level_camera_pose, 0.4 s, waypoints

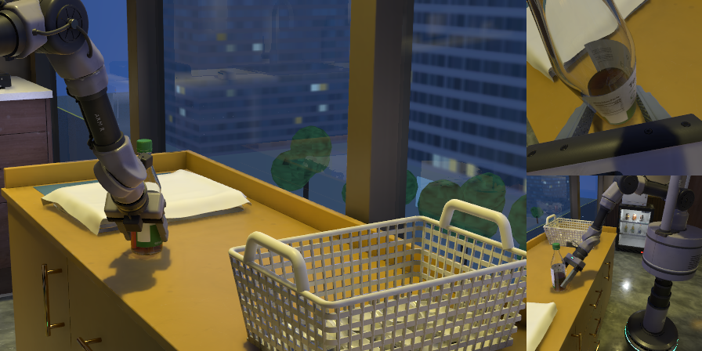R -241 524 1757, 7 67 74, 100 0 -10, 65. Camera 1383, 0 22 98, 100 -1 0
R440631689507567574600500490065

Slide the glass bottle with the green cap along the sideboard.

R450631675513568572598500482053
